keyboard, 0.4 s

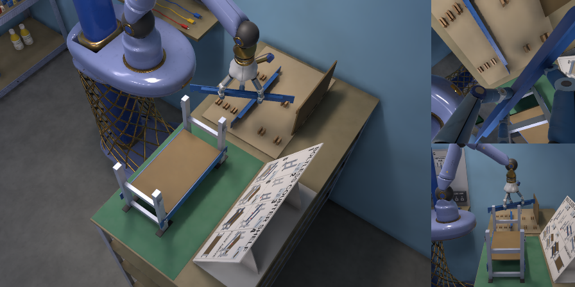R 97 1071 923, 2 100 7, -13 7 -99, 85, tips 0 11 133, 61 36 146, -60 35 146. Base. Camera 1259, 1 83 55, 100 -1 0

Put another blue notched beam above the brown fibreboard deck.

> a13 r57 s72 i2 e30
